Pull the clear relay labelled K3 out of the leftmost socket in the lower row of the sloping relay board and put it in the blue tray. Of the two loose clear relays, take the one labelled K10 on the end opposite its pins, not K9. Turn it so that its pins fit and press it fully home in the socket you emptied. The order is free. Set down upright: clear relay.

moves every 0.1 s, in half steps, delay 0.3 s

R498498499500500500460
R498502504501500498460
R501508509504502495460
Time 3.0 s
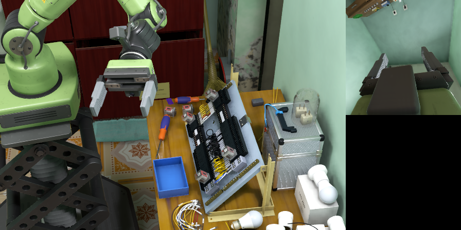C542 R471690461484507402598486483094e456653560

R504516521510506491500
R507528534514508487460
R513538547520510483460
R514546554524512480472
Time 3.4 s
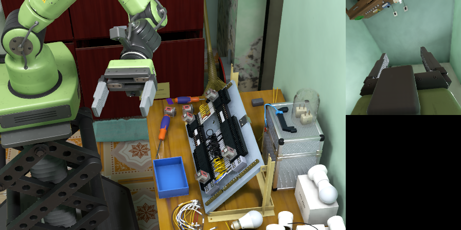C542 R471691462483509402597485482082e456653561

R517550557525514476500
R517552557525516476500
R519552558525516476500
R516550559527514477500
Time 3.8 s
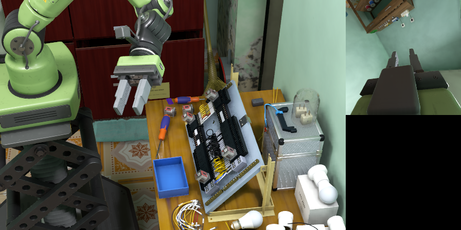C542 R474700472478526406593476472033e456653564

R516550559527514477500
R518550560525514476500
R520552561525514478500
R520550561527514477500
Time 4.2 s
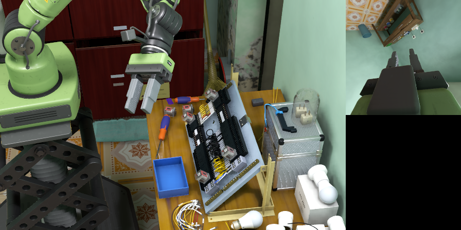C542 R479711485475547415584467457033e455652566

R520550561527514477500
R518548560527514477500
R520548561525514476500
R520548561525514476500
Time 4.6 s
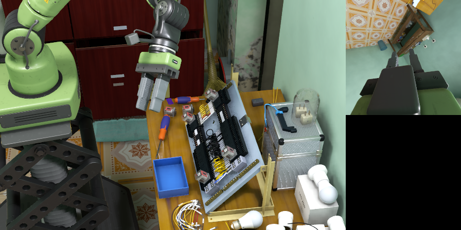C542 R483722498476565428573463442033e454651566

R522550561527514477500
R522548561527514477500
R522546561527514477500
R521546563525512476500
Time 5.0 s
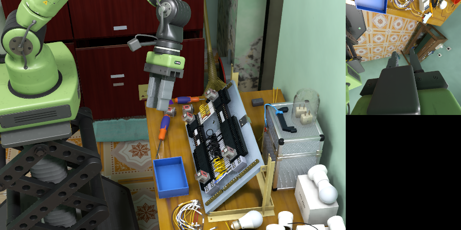C542 R488732510482580443560463429033e452649563

R523546562525514476500
R523546562527514477500
R523546562527514477500
R523546562526514474500
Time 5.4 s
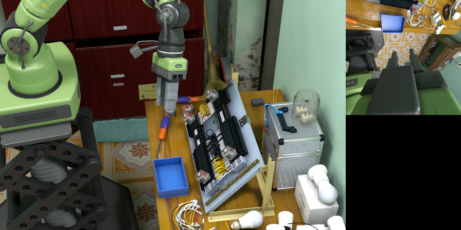C542 R493743524492591460547468418033e451648559

R523544562526514474500
R523544562527514477500
R525544563527512477500
R526542561525512476500
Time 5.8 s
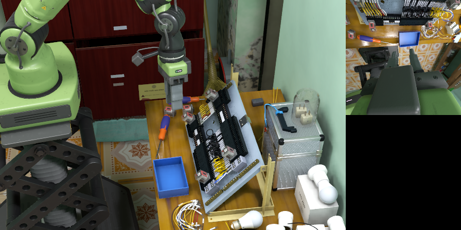C542 R498753537505597478533478408033e451649555

R521538557525512478500e517520477
R519534552522512479500e518522477
R515526537518510484500
R509516525511506489500
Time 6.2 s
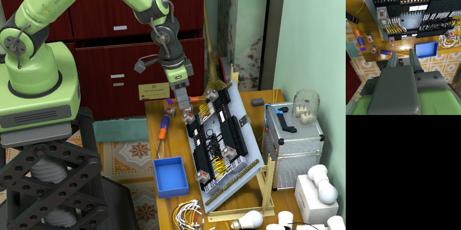C542 R504762550520598495521491403033e453651551

R505506513505502493500
hold
hold
hold
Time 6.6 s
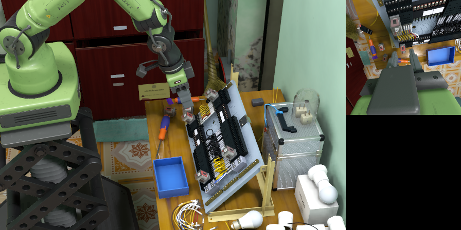C542 R507767557529596504515499401033e456655548

hold
hold
hold
R497496497
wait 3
R497504501502500496500
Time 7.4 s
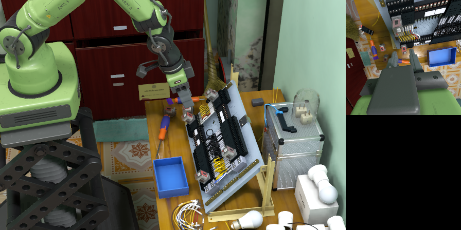C542 R507767558530595504515500401033e457655548

R497508501501500492500
R498518499503500484500
R499526497504500476500
R498534499505500467500
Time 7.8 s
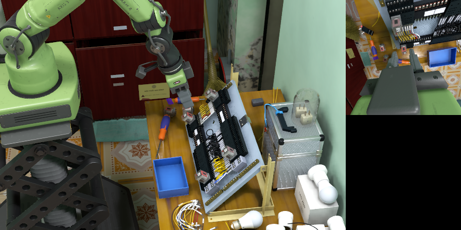C542 R506768558531595505515500401033e457655547

R498536499507500464500
R496538500508500462500
R496536498508500462500
R498534499506500466500
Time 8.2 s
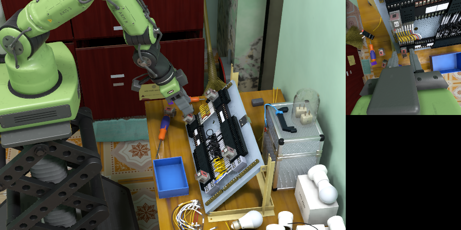C542 R506774558548587507515500401033e460660544

R500530500504500469500
R504526500503502477500
R509518499503502484500
R513512501
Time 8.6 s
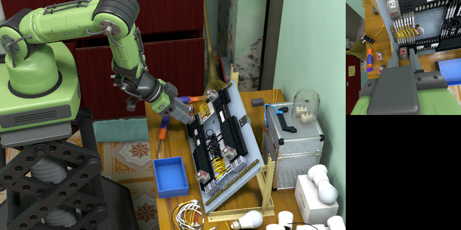C542 R506782558568572511515501401033e465676530

R513510501
R509506504
R506504502
hold
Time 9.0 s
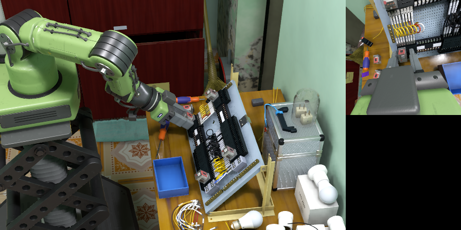C542 R508786557575566511514500401033e464694516

hold
R504502502500500500467
hold
hold
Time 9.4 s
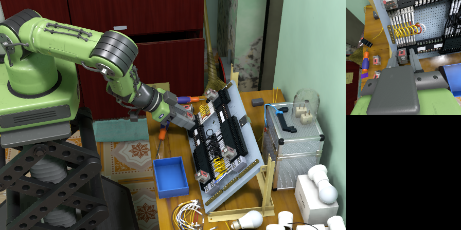C542 R509787558575565511514500401033e464695516

hold
hold
hold
hold
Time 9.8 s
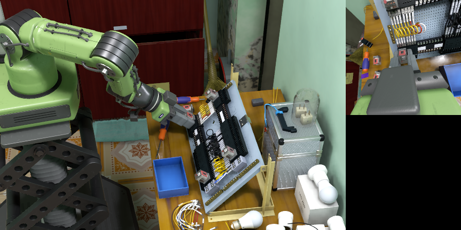C542 R509787558575565511514500401022e465695516

hold
R502504501499498508500
R501504503499498517500
R501504503497498523500
R501502503497500523500
R502500501497500516500
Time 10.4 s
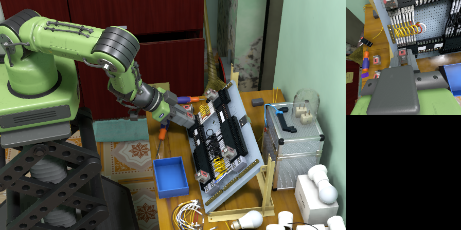C542 R508787558573567511514500401022e465693518

R502498501499500506500
R500494500501498492500
R497492501503498482500
R495490502505500478500
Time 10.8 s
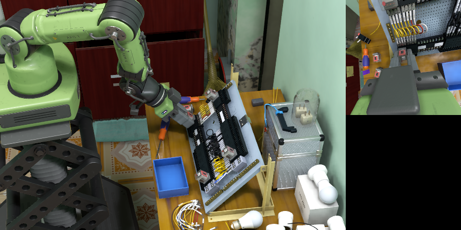C542 R508787558564576510514501401022e468681531

R493488501504500480500
R494490499502500486500
hold
hold
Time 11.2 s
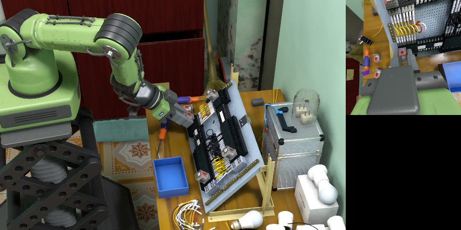C542 R507786558572568511514501401022e466687523

R500498500
hold
hold
R492494499499500502500
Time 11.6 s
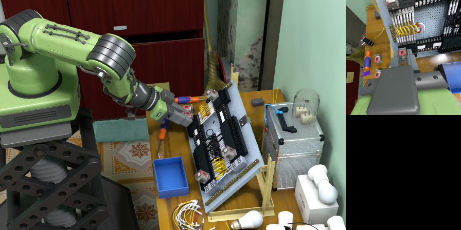C542 R507785558575565511515501401022e463695514

R486492496499500506500
R480490487499500513500
R476490475497500518500
R474494459495500526500
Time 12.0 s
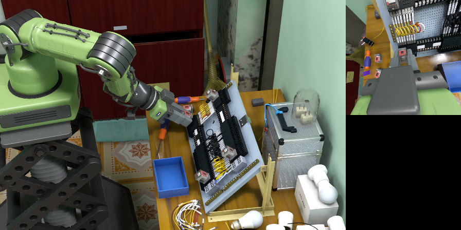C542 R506785558575566511515500401022e463694514

R473500445495498533500e481426529
R476506435493498536500e477442514
R476510429493500536500e479458508
R479510428493500536500
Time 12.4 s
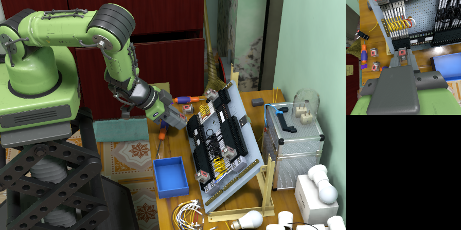C542 R502784552564576510515501401022e463681522

R476510429493500536500
R475508431495500537500
R475508431495498537500
R477510431494498534500
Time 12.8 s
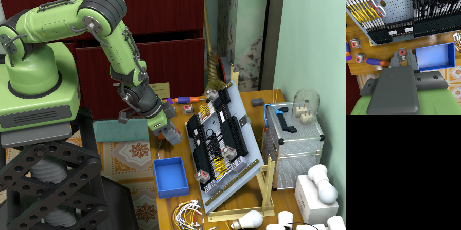C542 R497786537542590507515500401022e459671524

R478514439495498533500
R482522451495500526500
R484530461496500520500
R490540478497500512500
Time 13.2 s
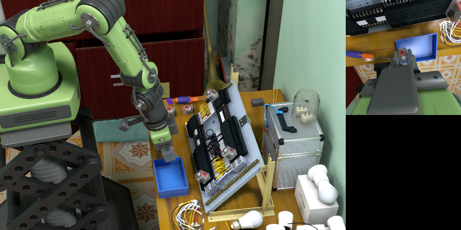C542 R493789523518598503516500401022e458670524

R493544491
R498538499
R497526501500500500500
R499514502
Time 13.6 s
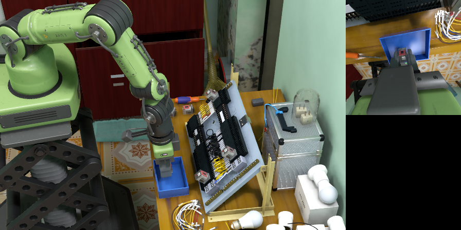C542 R490796516505600501516501401022e462677523

R497510501
hold
hold
hold
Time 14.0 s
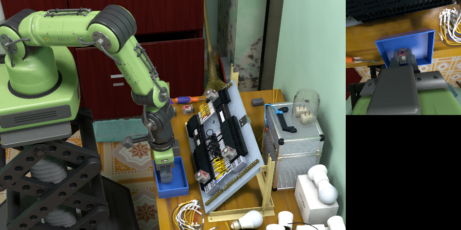C542 R490800516505600501516500401022e464682522

R496506500
R496502500502500501511
hold
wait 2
R497496501
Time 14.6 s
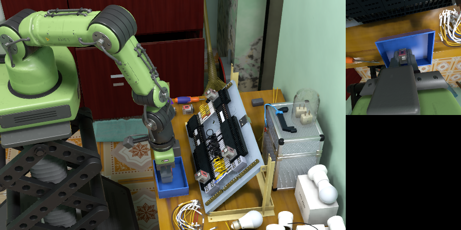C542 R491800516505600501516500401022e464682522

R497486501
R499472502
R499452502
R499438506499500497500
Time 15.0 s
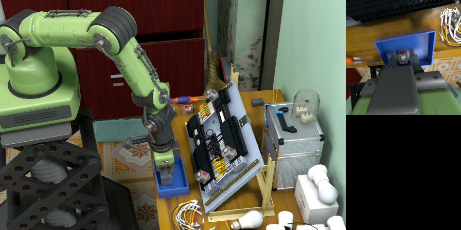C542 R490801516505600502516501401033e464682522

R498434519499502493500
R499442537498506488492
R499462558500512480500
R500482576500514474500
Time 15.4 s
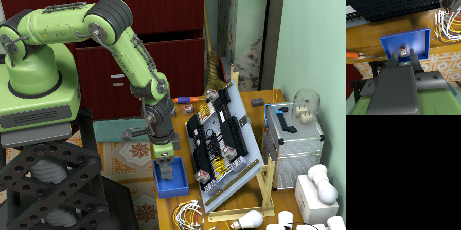C542 R490793516506600501516501401033e461675524

R500496587499516471500
R501500594498518469500e521502537
R500502596499518467500e534514552
R499502593499518467500e547524579
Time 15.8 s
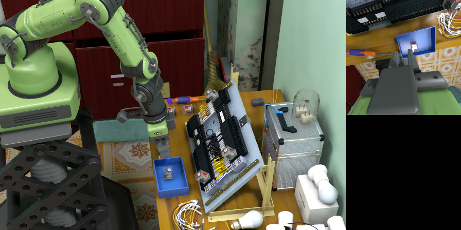C542 R491785527519598500509498400025e458665529

R498502591497518466500
R499502589498518469500
R499500578499516471500
R499500569498514473500e506560720
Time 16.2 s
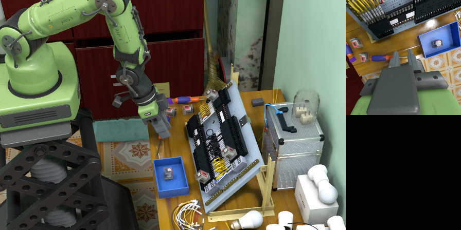C542 R491785546540592495496496400025e464667540

R499500563498512475500e469574735
R502504566499512476500e425588742
R502506571499514476500e391590719
R502510566498512480500
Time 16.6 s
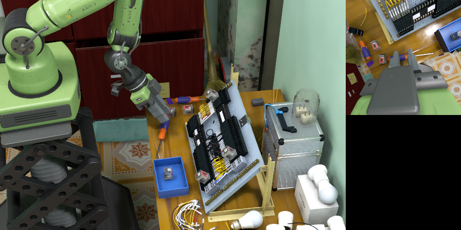C542 R490786563556582489484497401025e471677578

R501516553498508484500
R501518533
R498516519
R499508508
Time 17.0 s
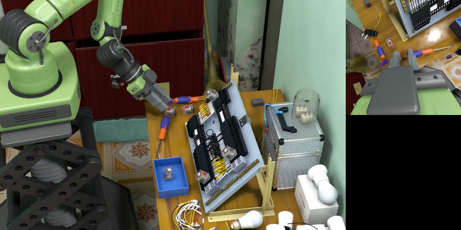C542 R490788578567573484476500403025e454693619

hold
hold
R501502498500502500500
R502508496
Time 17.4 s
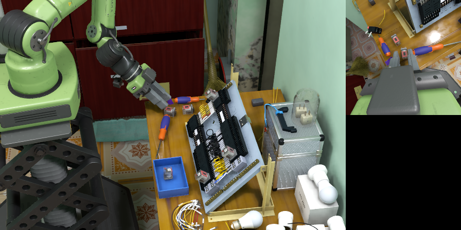C542 R491791583569570482475500403025e448699626

R504516495500504500500
R506520496
R508522497501502498500
R508520497501502498500
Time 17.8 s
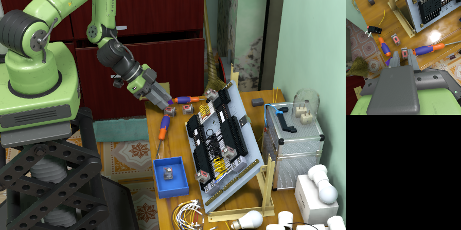C542 R491792583569570482474500403025e448699626

R506516496
R504510495
R502506496
R501504498
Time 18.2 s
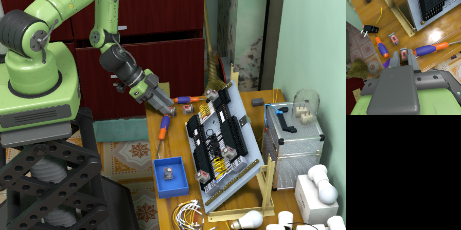C542 R493797583569569480472500404025e449704626

hold
hold
R499498497500500500475
hold
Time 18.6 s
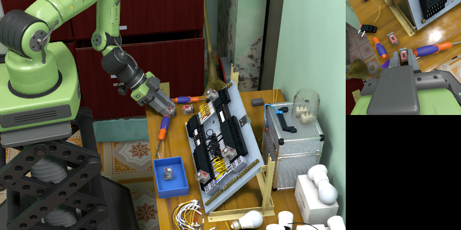C542 R493799583569569480472501404025e450706625

hold
hold
hold
hold
hold
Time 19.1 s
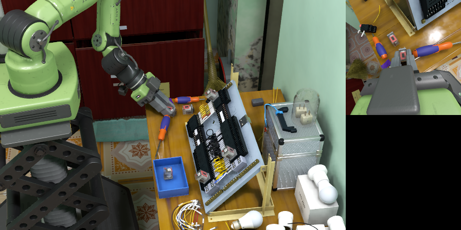C542 R493800583569570480472500404018e450706625

hold
R499486497
R499474497
R500460496499498502500
R501450492499496506500
R503450482501494513500
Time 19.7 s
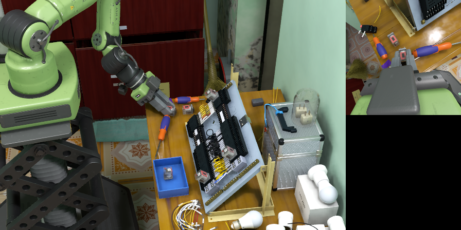C542 R493798582569570480472500404018e450705625

R507456473502490520500
R509466463503486528500
R511474459504482532500
R512478457503480534500
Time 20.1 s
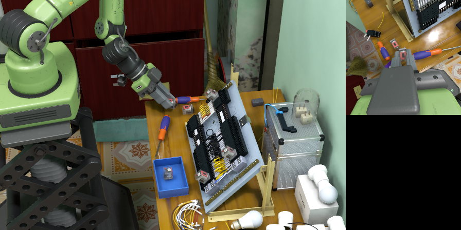C542 R494789580565574482475498403018e454692619

R512478457503478534500
R509478458505478535500
R509478458505480535500
R510478456505480535500
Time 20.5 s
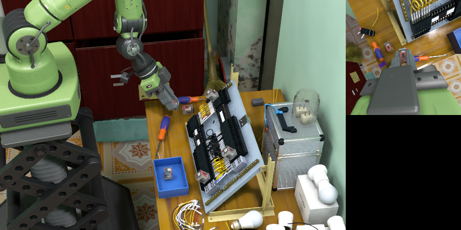C542 R496784572549587490488496401018e465670586

R510478456503480534500
R511482459503482529500
R512490466502484525500
R514500478501490518500
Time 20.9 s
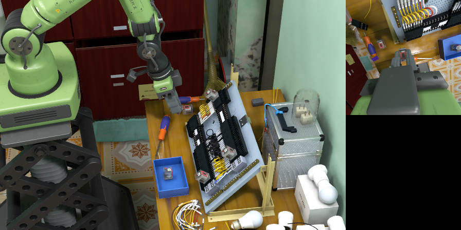C542 R498780564530595497501497400018e464661565

R516510487502494512500
R518516494499498506500
R516518498
R512512503
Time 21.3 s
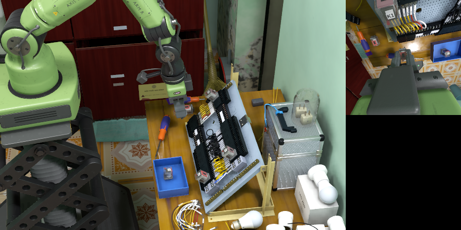C542 R502779557511599501513500401018e464662558

R508508501
hold
hold
hold
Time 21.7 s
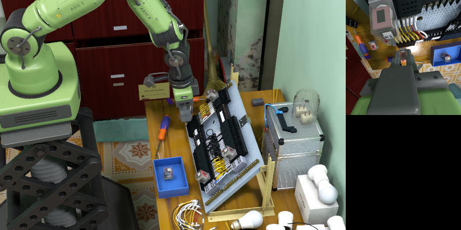C542 R505782557509600501514500401018e467667558

R499498502501498498500
R501500503
R501500503
R502500501
hold
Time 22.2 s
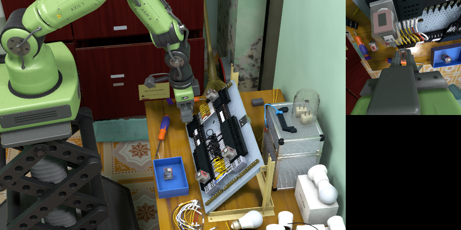C542 R506783557510599502515500401018e468667558

R501498498
hold
R499496502
R498498504
R497500503
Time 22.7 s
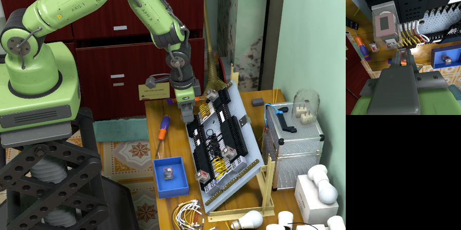C542 R506783557510599502515500401018e468668558

R496502498
R497500497
R500498496
R501496498
